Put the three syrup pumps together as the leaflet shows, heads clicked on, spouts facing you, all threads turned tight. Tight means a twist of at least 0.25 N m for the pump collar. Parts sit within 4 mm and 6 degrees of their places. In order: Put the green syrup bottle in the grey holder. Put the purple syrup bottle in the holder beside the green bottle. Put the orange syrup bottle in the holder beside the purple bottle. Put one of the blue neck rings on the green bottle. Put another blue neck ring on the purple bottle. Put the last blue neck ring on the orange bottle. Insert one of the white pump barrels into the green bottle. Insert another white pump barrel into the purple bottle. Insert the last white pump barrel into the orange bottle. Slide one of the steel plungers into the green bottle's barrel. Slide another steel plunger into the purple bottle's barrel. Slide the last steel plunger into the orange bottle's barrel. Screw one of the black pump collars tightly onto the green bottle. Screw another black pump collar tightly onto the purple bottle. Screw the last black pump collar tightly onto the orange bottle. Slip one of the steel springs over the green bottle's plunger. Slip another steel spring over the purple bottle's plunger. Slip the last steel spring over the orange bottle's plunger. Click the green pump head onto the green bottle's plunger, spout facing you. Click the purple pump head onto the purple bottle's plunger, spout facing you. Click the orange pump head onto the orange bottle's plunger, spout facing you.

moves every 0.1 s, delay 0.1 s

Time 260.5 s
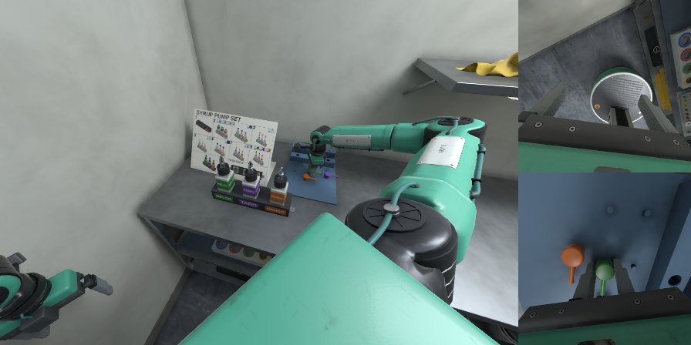C545 R563653405501600500501500600028e618559339 L393629267500600500577500564110e354593183 E460544

hold
hold
R499491499
R497482498500501500500
R489472493500504500500
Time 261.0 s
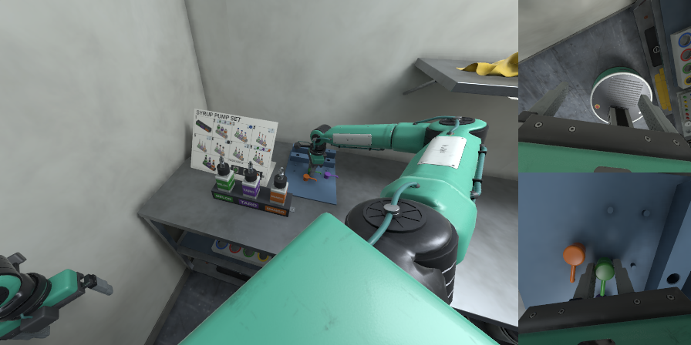C545 R563650405501600500501500600027e618559339 L393629267500600500577500564110e354593183 E460544

R480465487500508500500
R471458483500511500500
R465455480500514500500
R461455480500518500500
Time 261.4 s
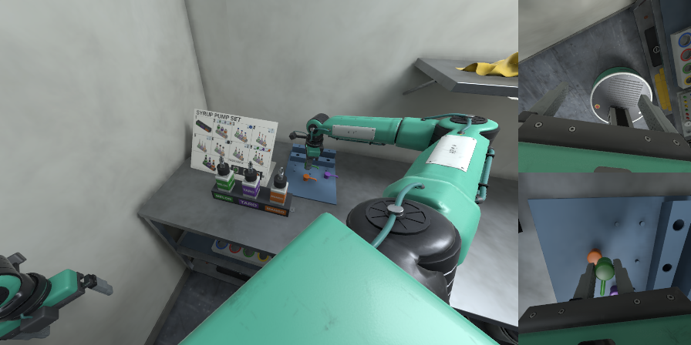C545 R554635400500600500514500599027e620557337 L393629267500600500577500564110e354593183 E460544

R459456481499523500500
R458458483499528500500
R456459483500532500500e479504521
R454461484500534500500e475502524 Le500498500
